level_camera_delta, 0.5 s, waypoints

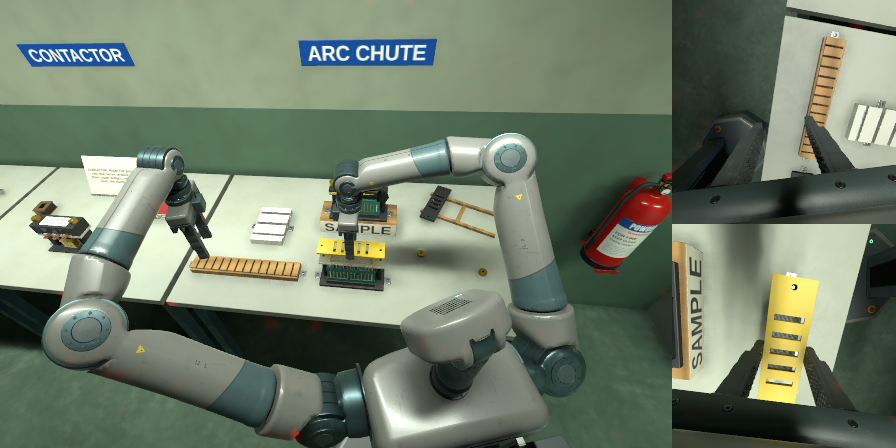R 3 756 612, 0 100 0, -14 0 -99, 58. L -382 646 549, 0 100 0, -17 0 98, 60. Base. Camera 923, -4 73 68, 100 6 0

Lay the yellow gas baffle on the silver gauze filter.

R501503500500500500492 L501500500500500500500 B500500501
